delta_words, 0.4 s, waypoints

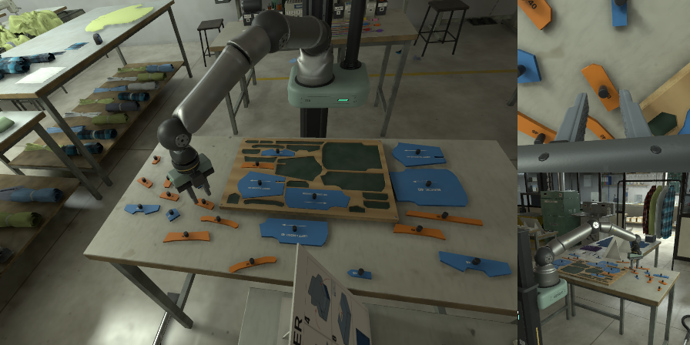R -242 571 495, 0 100 0, 78 0 62, 33. Base. Camera 616, -9 71 70, 99 12 0

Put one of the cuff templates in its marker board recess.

R down 22 B500500500
